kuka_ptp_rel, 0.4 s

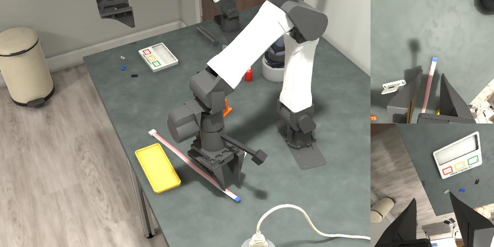R joints 1 25 75 80 91 0, 397 -295 117, -1 -2 -100, -2 100 -2, 75. L joints -15 -1 124 57 96 -80, 283 421 48, -2 10 -100, 90 43 2, 42. Camera 492 1200 950, -11 -74 -66, -97 23 -9

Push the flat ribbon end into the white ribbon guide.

L: PTP_REL {A1 -0.08, A2 1.09, A3 0.20, A4 -0.56, A5 0.36, A6 0.08}
L: GRIP(27.9)
